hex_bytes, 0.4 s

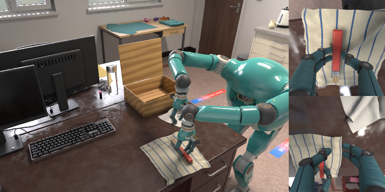R 190 709 947, -1 100 0, 83 0 56, 27, tips 0 -23 146, 12 21 147, -12 21 146. L 199 777 784, -1 100 0, -90 -1 -43, 19, tips 0 18 145, 12 -18 146, -12 -18 146. Base. Camera 810, 0 51 86, 100 -1 0

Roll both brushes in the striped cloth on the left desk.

800800800800800800C8E800800800800800800800800800800800800800800800DAA8008B184280077B82780077B827800800800
